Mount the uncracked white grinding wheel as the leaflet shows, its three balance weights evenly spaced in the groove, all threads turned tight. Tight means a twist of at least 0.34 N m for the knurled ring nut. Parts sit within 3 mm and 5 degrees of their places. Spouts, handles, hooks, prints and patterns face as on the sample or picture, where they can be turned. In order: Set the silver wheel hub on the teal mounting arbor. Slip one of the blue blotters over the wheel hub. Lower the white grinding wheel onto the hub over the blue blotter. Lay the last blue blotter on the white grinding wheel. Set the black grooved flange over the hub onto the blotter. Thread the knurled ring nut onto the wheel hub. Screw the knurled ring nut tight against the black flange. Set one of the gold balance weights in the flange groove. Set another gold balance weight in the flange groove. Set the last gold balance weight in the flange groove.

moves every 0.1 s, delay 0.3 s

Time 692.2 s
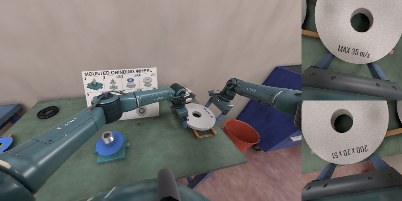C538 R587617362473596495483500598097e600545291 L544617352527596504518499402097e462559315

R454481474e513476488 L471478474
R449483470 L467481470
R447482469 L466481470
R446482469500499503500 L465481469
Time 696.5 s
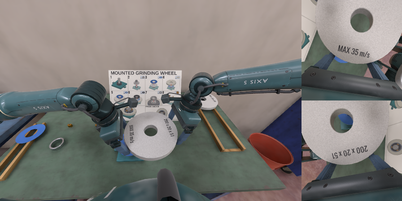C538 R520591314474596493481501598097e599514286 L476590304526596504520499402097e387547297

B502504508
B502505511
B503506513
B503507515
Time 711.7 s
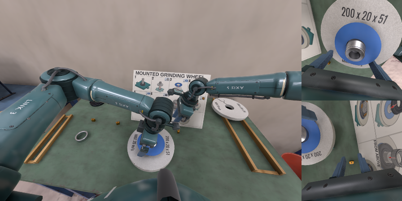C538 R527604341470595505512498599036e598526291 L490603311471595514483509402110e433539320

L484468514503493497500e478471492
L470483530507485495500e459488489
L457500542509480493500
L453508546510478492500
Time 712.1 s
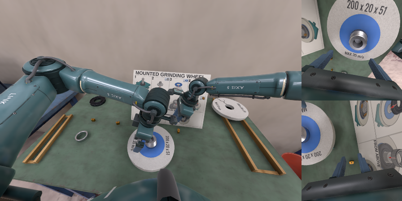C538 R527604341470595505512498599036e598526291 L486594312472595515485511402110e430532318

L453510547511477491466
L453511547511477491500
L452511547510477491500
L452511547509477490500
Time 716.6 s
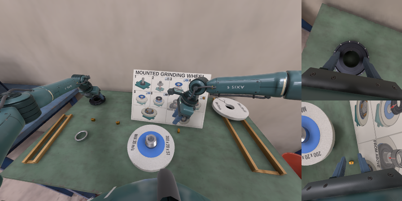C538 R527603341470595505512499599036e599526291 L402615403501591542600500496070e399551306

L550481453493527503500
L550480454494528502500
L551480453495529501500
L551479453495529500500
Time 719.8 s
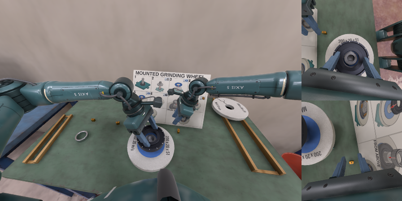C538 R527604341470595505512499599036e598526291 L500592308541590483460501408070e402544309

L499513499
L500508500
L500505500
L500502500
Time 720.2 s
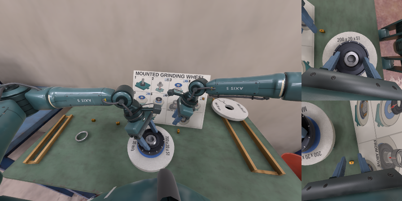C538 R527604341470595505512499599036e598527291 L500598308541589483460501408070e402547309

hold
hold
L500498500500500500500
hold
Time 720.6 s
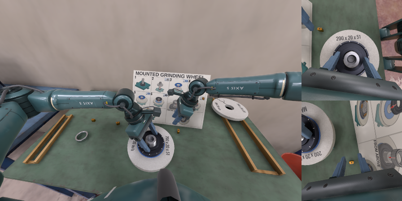C538 R527604341470595505512498599036e598526291 L500601308541589482460501408070e402549309

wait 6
L500500500500500500510
L500500500500500500505
hold
hold
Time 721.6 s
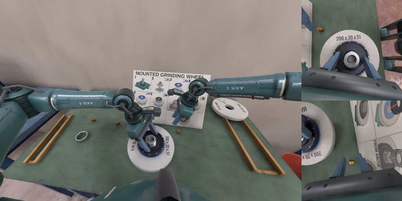C538 R527604341470595505512499599036e598526291 L500601308541589482460501408071e402549309

R500500500499501500540 L499499500
R499500498496507500540 L499493500501500500500
R498500496493515501540 L497485500501499501500
R496500494488526502540 L487480502499495503500
R495500492483535502540 L474481506496488505500
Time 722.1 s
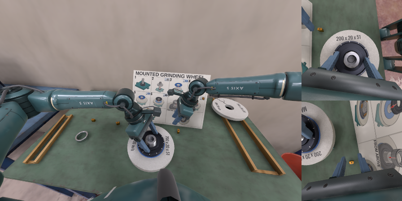C538 R527604341470595505513499599036e598526292 L500601308541589482460501408075e402549309

R494501491479541501533 L455493510494480509500
R494502490478544500500e491493504 L441507513493474512500
R494503490477545498500 L434515514492471513500
R495504491477545497500 L433516515493470512503
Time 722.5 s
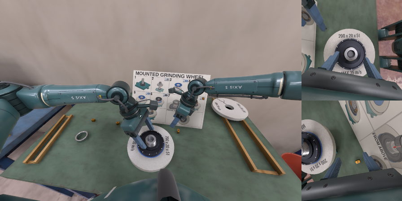C538 R526604338469595499545515588072e597526292 L494594309539591484467498406075e398545307

R495506491476545496500 L432516515495469512500
R496506492476545495500 L432516515496468513500e472496464
R496506492476544494500 L432516514497468512500
R496508493476543492500 L432515515498468512500
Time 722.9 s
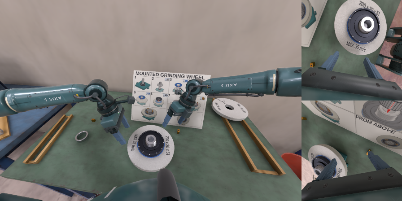C538 R524605334467594489587535535096e594524294 L469598315529595488508485401078e383544293

R496508493476542491500e492504505 L432515514498468511500
R496507494478538491500e495506504 L433515515499468511500
R497506495482530493500e498509503 L435514514501469510500
R498504496487522494500e499507502 L441513513502472509500
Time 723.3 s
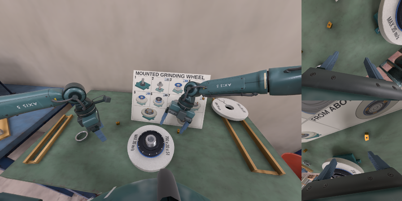C538 R522608331464591479589527464096e589523296 L441605321516599494554486417078e373543278

R499502498492513496500 L455514510502478507500
R500501499497506498500 L471514506502486505500
L486511503
R500500500 L496506501500498501500
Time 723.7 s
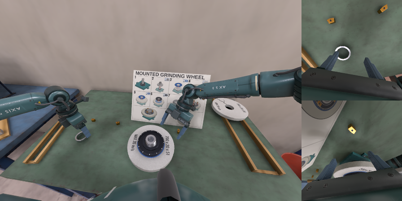C538 R520611329462588471565503424096e588526297 L414610327504600499586496449078e369543268

R500500501500500500500 L501502501500500500500
hold
hold
L500500500
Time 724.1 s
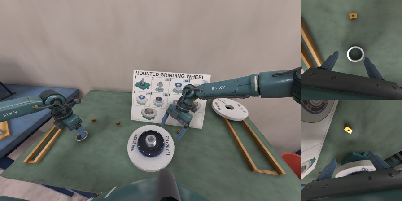C538 R520611329462588471561500420096e588526297 L406615329500600500592500461078e368544266

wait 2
L502506499500500500492
L504513498
L506518498
L507518498
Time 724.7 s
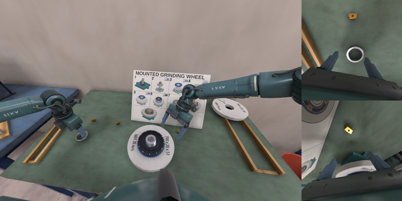C538 R520611329462588471561500420096e588526297 L406615329500600500592500461078e368544266

L505513498
L503507499500500500478
L501503500
hold
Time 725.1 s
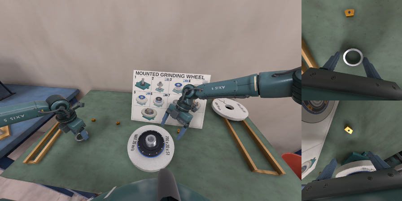C538 R520611329462588471561500420096e588526297 L408621329500600500592500461070e369545268

hold
R500500500 L500499500
L500493500
L503484500500499500500
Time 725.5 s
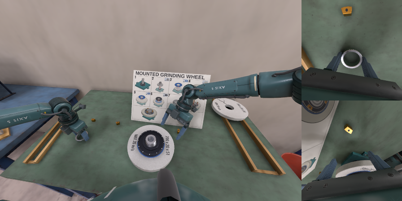C538 R520611329462588471561500420096e588526297 L409623328500600500592500461058e369545269

L515476497500495500500
L530473494500490500500
L545473491500485500500
L556475489500481499500e510495526
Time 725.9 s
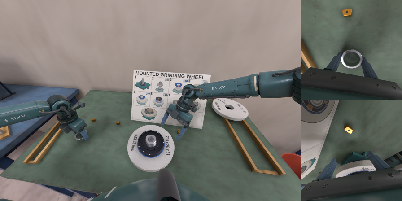C538 R520611329462588471561500420096e588526297 L410619328500600500593500462058e369545268

L562476488500479499500e516495534
L563475487500479500500e521494540
L563475486500479500500e527494544
L563475487500478499500e532493544
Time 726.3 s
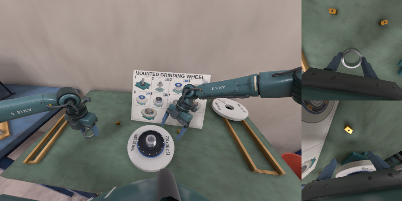C538 R520611329462588471561500420096e588526297 L430608324500600500599500484058e371544274

L563476487500478499500e539491545
L564476487500478499500e547487545
L564479486500478499500
L565484486500478499500
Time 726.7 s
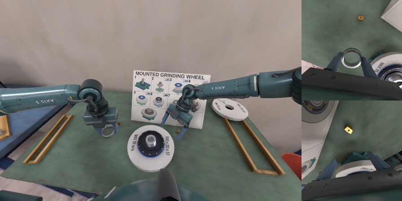C538 R520611329462588471561500420096e588526297 L456598318500600500599500514058e382541292

L562491487500479499500
L557497488500481499500
L544504490500486499500
L529509493500491499500
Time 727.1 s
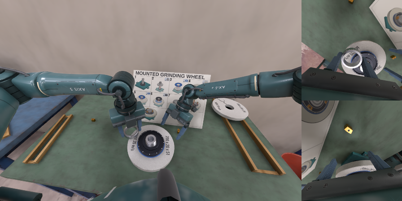C538 R520611329462588471561500420096e588526297 L482590312499600500590501544058e404536310

L514509497500495499500
L504506500
hold
hold
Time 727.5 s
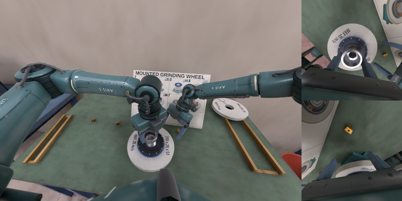C538 R520611329462588471561500420096e588526297 L498592308500600500581500559058e423536317

L500500500
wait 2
L500504500500500501500
L500508500500500502500
L500512500500500502500
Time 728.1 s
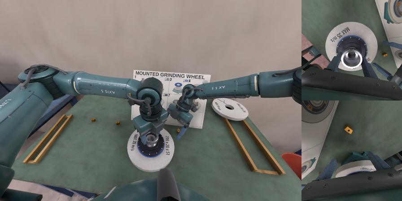C538 R520611329462588471561500420096e588526297 L499593308500600500580500560058e424537318

L500512500e501503501
L500509500e501501500
L500506499
hold
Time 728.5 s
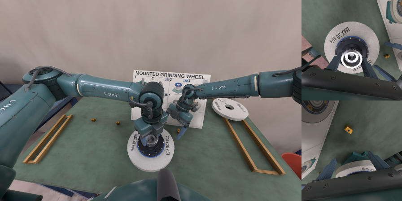C538 R520611329462588471561500420096e588526297 L499597308498600500580502560058e425538318

hold
hold
hold
R498503496 L500502499500512499500
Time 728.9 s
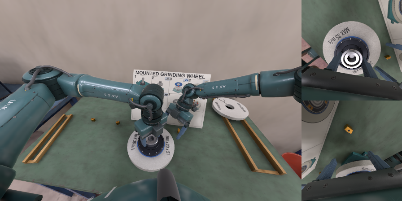C538 R520610329462588471561500420096e588526297 L499598308498600500580501560058e425538318

R495505493 L501502499500525499500
R494507491 L501502499500539499500
R494507491500500501500 L501502499500549499500
R496506493 L501502499500555500500
R498503497 L501503499499555500500
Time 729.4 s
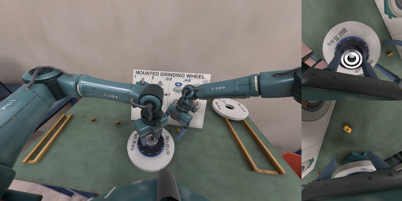C538 R519611327462588471560500420096e588526297 L499598308498600500589501546058e425538318

R499501499 L501503499499555500500
L501503499499555501500e500499501
L501503499499555501500
L501503499500556501500
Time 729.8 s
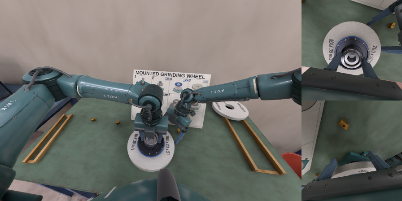C538 R518613325462588471560500420096e588527298 L499598308500600501597501476058e424539318

L501503499500556501500
L501503499500555501500
L501503499500555501500
L501503499500555501500
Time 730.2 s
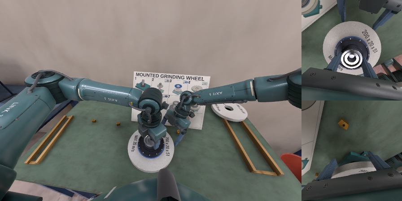C538 R518616325462588471560500420096e588528298 L499601308500600500552500415058e424541318

L501503499500555501500
L501503499500556501500
L501503499500556501500
L501503499500555501500
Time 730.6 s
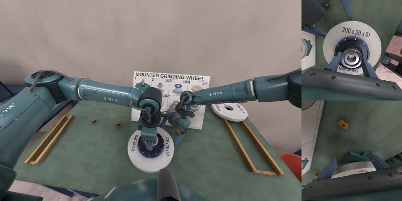C538 R518616325462588471560500420096e588528298 L499601308500600500477500403058e424541318

L501503499499555501500
L501502499499556501500
L501502499499556502500
L500502499499555502500
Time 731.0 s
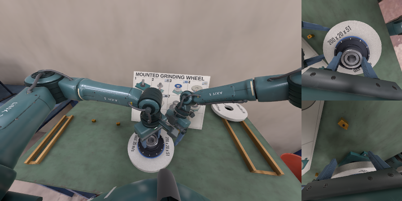C538 R518616325462588471560500420096e588528298 L499601309500600501415501447058e424541318

L500502499500554502500
L500502499500555502500
L500502499500555502500
L500502499500554502500
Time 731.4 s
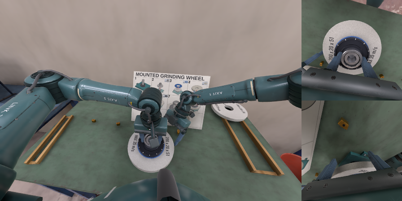C538 R518616325462588471560500420096e588528298 L499601308501600500403501522058e424541318

L500502499501546502500
L500502499501535502500
L500502499501520501500
hold
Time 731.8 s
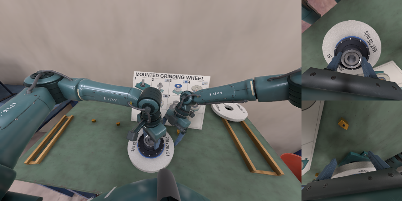C538 R518616325462588471560500420096e587528298 L499601308501600500446501584058e424541318

hold
hold
L500500500500500500500
hold
